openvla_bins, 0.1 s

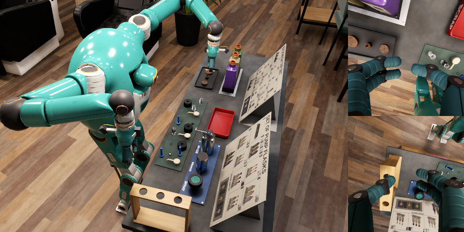R -149 133 988, -1 73 68, 5 -68 73, 36, tips 0 -27 145, 12 26 147, -12 26 147. L 198 -253 1574, -1 73 69, -12 68 -72, 15, tips 0 17 129, 12 -15 130, -12 -15 131. Base. Camera 1866, 0 -73 -69

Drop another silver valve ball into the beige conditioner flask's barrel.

128 128 128 128 128 128 73 128 128 128 128 128 128 128 128 128 117 141 129 128 153 151 29 128 128 128 128 128 128 128 128 128 128 128 128
